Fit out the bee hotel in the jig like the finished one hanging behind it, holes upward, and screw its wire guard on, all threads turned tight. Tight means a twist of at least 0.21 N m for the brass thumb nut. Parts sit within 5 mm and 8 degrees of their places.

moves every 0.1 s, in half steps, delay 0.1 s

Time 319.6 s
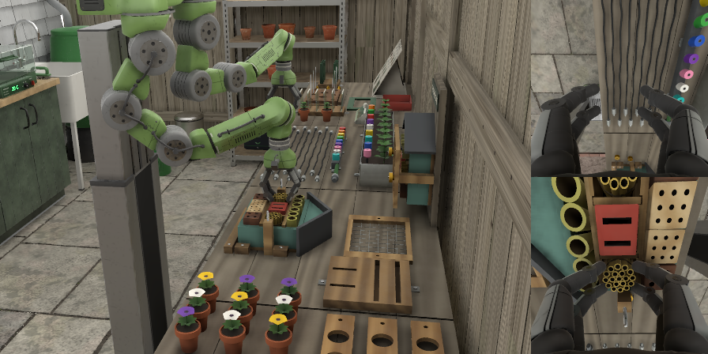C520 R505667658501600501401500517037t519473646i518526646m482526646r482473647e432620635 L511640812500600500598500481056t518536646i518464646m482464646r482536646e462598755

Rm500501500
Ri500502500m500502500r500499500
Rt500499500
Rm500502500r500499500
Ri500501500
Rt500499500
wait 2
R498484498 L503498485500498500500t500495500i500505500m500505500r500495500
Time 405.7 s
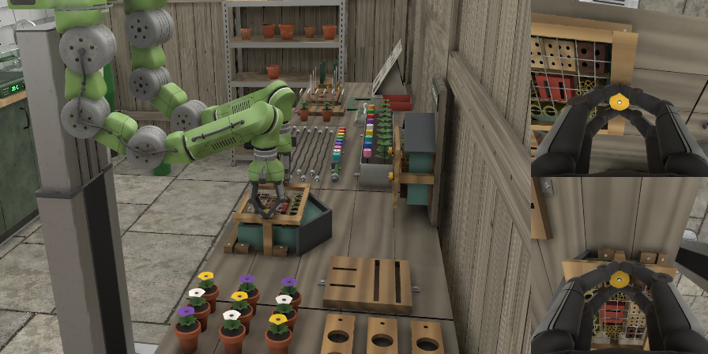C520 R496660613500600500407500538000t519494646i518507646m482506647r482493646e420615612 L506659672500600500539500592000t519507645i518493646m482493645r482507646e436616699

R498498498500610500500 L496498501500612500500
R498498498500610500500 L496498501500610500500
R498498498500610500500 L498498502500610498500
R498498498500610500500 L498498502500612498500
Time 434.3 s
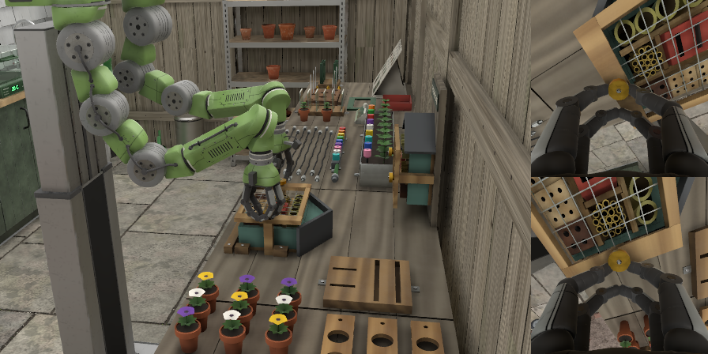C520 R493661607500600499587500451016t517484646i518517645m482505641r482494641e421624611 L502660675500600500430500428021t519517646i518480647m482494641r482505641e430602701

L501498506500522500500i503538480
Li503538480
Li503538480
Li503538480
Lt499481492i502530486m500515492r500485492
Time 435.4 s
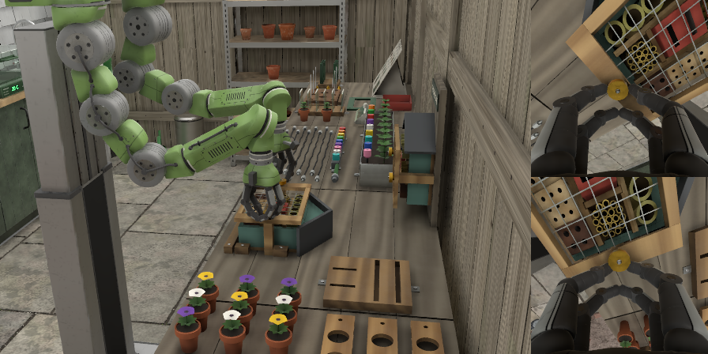C520 R493661607500600499587500451016t517485645i518517645m482505641r482494641e421624611 L502660674500600500425500434029t519520647i518475647m482492642r482507642e430601701

Lt499508500i500493499m500485503r500516503
Li500493500m500485504r500516504
Li500497500m500489503r500513503
Li500502500m500493501
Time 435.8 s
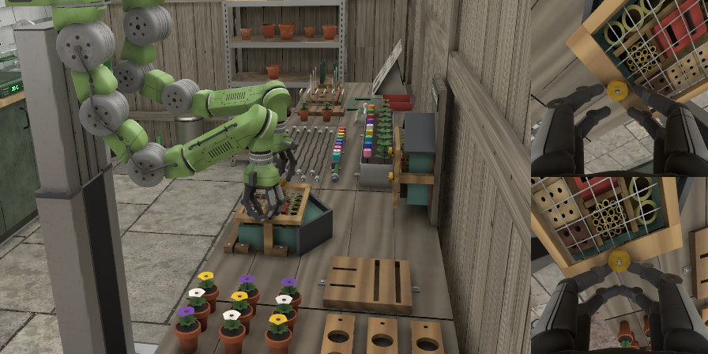C520 R493661607500600499587500451016t517485645i518517645m482505641r482494641e421624611 L502660674500600500425500434042t518528647i518469647m482476646r482524646e430601701

Lm500496501
Lr500502500
hold
L499500504500494500500
L496500501500460498500
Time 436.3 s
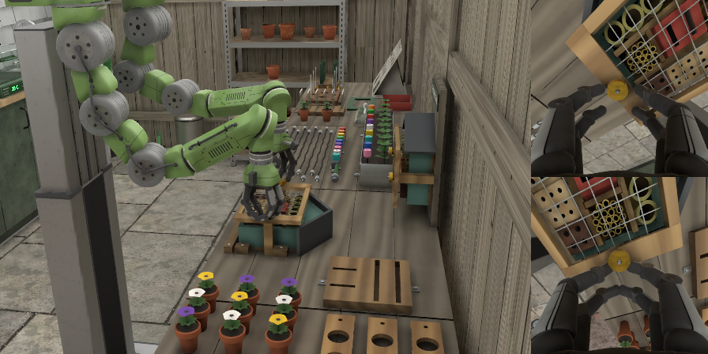C520 R493661607500600499587500451016t517485645i518517645m482505641r482494641e421624611 L502660674500600500425500433040t518528647i518472647m482472647r482527646e430601701

L493500495498426498500
L492500491498410500500
L496498491500406500500
L498498490500404500500
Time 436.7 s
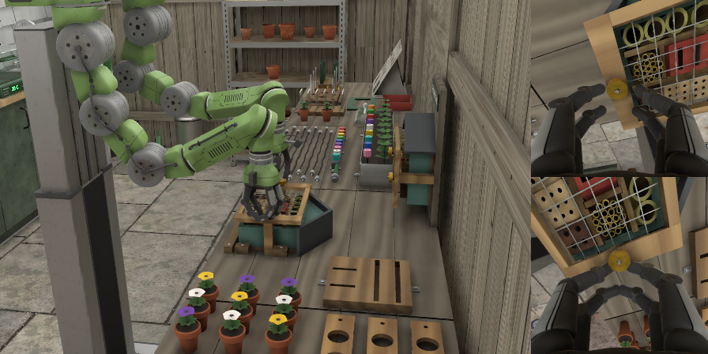C520 R493661607500600499587500451016t517485645i518517645m482505641r482494641e421624611 L501660672500600500470500405040t518528647i518472647m482472647r482528646e430604701

L500500490498404500500
L502500491498406500500
L505500493500414500500
L504500497500446500500
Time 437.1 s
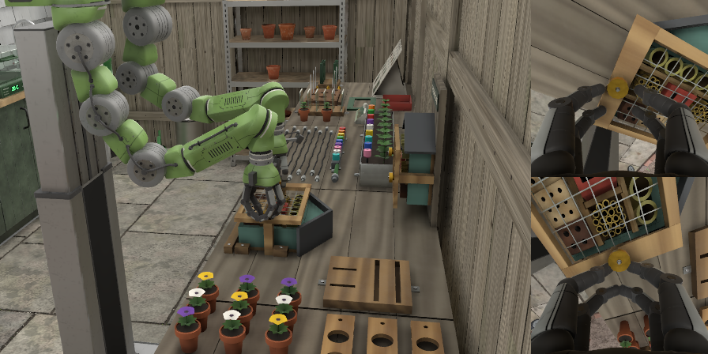C520 R493661607500600499587500451016t517485645i518517645m482505641r482494641e421624611 L502660669500600500545500411040t518528647i518472647m482472647r482528646e431607699

L500500502500478500500
L499500506498496500500
hold
hold
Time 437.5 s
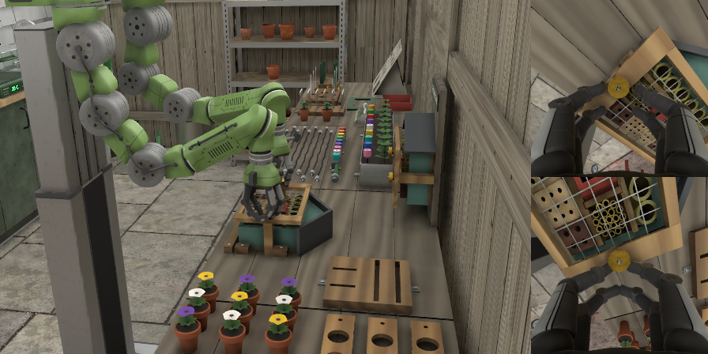C520 R493661607500600499587500451016t517485645i518517645m482505641r482494641e421624611 L502660669500600500554500416040t518528647i518472647m482472647r482528646e431608699

hold
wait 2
L502500508
hold
L500500508
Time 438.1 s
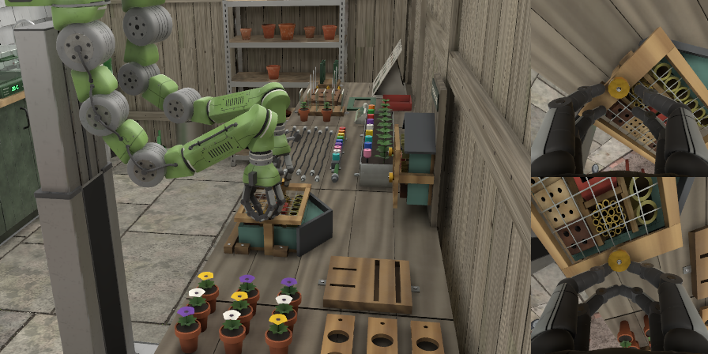C520 R493661607500600499587500451016t517485645i518517645m482505641r482494641e421624611 L502660669500600500553500415040t518528647i518472647m482472647r482528646e431608699

L499500506
hold
Lt500495500i500504500m500505500r500496500
L499500506500498500500t500489500i500510500m500510500r500490500
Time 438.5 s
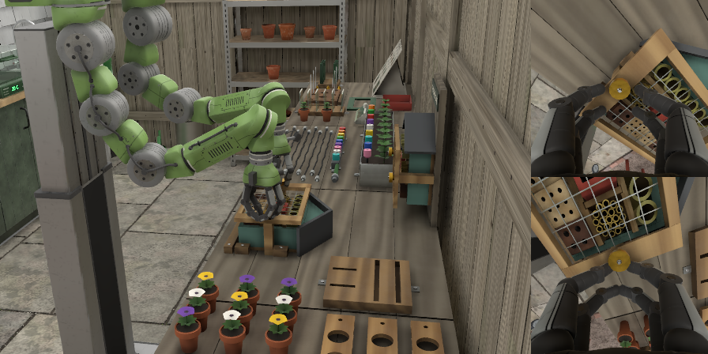C520 R493661607500600499587500451016t517485645i518517645m482505641r482494641e421624611 L502660669500600500553500415038t518527647i518473646m482473647r482527646e431608699

Lt500488500i500512500m500512500r500489500
L501500506500498500500t500491500i500512500m500512500r500488500
L501500506500498500500t500492497i500509497m500508497r500493498
L499502506t500483492i500523489m500518490r500483491
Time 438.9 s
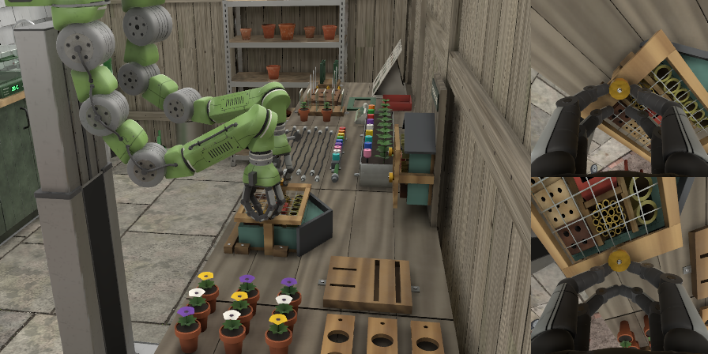C520 R493661607500600499587500451016t517485645i518517645m482505641r482494641e421624611 L502660669500600500555500416025t518520648i518479647m482488645r482513645e432607699

Lt500475487i500534481m500527483r500474484
Lt500474487m500522487
Lm500517491r500483491
Lm500516491
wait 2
L500498508500516500500
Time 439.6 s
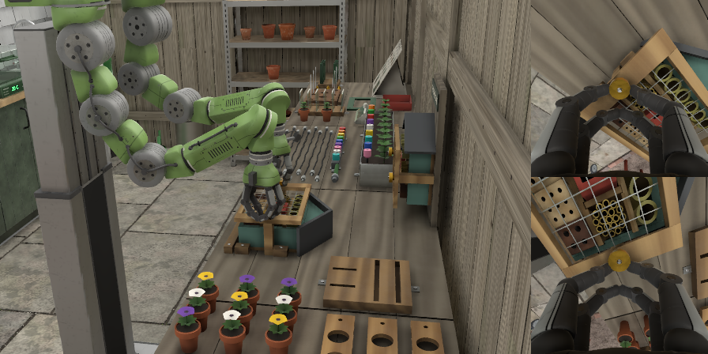C520 R493661607500600499587500451016t517485645i518517645m482505641r482494641e421624611 L502660669500600500555500416023t518519646i518480646m482496641r482506641e431608699

L498498511500532500500
L498498513500538500500
L498498513498538500500t500479490i500530485m500513493r500486493
L498498513498538500500t500477490i500531485m500515492r500484492
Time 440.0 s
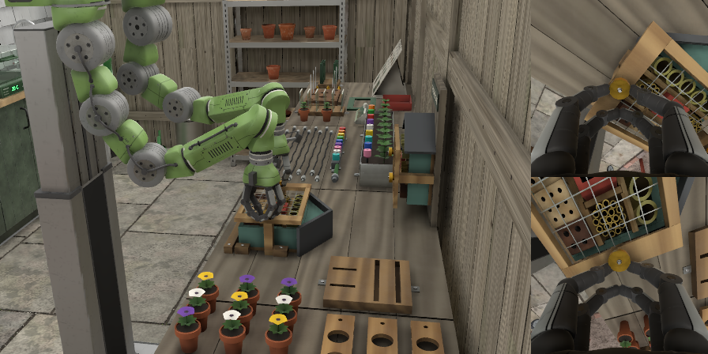C520 R493661607500600499587500451016t517485645i518517645m482505641r482494641e421624611 L501660670500600500535500406022t519519646i518481646m482496641r482506641e431607700

L498500511500536498500t500476489i500532484m500516491r500483491
L498500509500522498500
L499498506500508500500r500483490
hold
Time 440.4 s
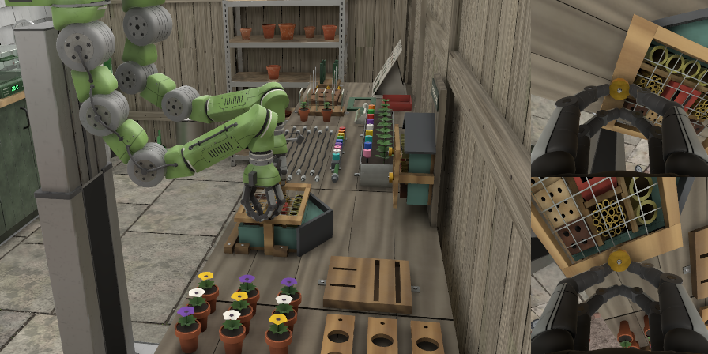C520 R493661607500600499587500451016t517485645i518517645m482505641r482494641e421624611 L501660671500600500515500401021t519518646i518481646m482496641r482506641e430606700

hold
L500500508500516500500
L500500510500530500500
L500500512498534500500
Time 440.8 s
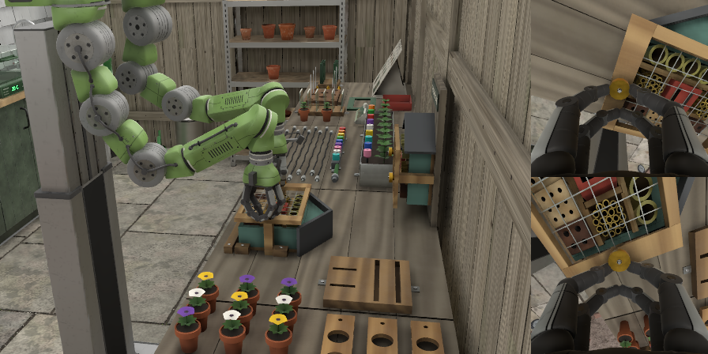C520 R493661607500600499587500451016t517485645i518517645m482505641r482494641e421624611 L501660671500600500508500400021t520518646i518481646m482496641r482506641e430606700

L500500512498534500500
L500500510500536500500
L498500511500534500500
L500500508500522500500
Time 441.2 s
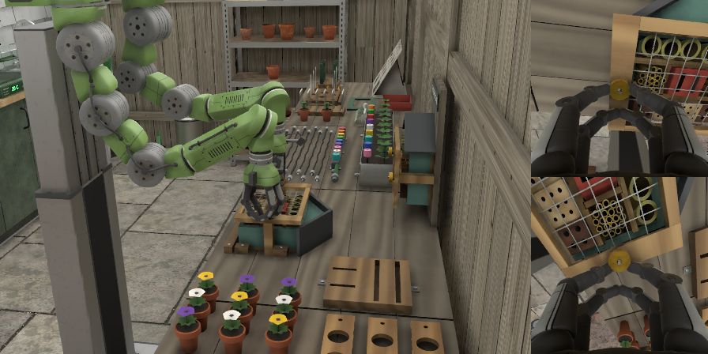C520 R493661607500600499587500451016t517485645i518517645m482505641r482494641e421624611 L501660673500600500481500402022t520519646i518481646m482496641r482506641e430605701

Li501533483
Li501533483
Li501533483
L499500506500506500500i502533483
L500500508500518500500i502533483
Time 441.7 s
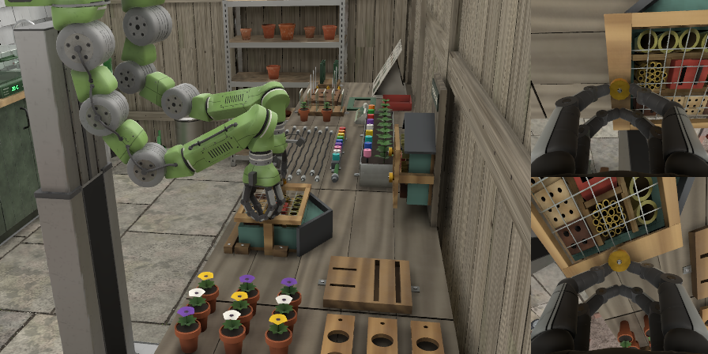C520 R493661607500600499587500451016t517485645i518517645m482505641r482494641e421624611 L501660673500600500477500403022t521519646i518481646m482496641r482506641e430604701

L502500510498530500500i502533483
L502500510498536500500i502533483
L500500510500538500500i502533483
L496500511500536500500t498477489i503532484
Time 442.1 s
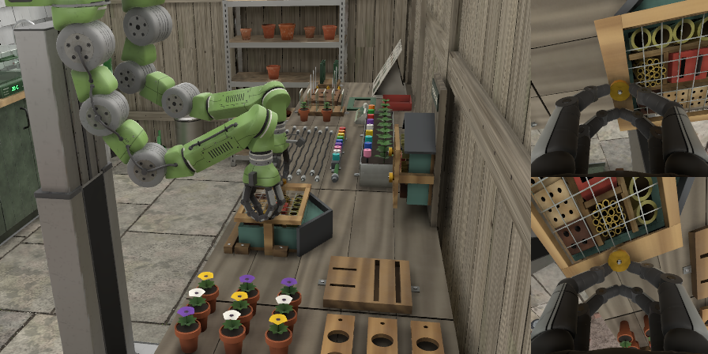C520 R493661607500600499587500451016t517484646i518517645m482505641r482494641e421624611 L503660673500600500458500409021t520518646i518481645m482496641r482506641e430603701

L496500513500536500500i503532484
L495500513500536500500i503532484
L495500513500532500500t497477489i503531484
L495500513498522502500i503531484
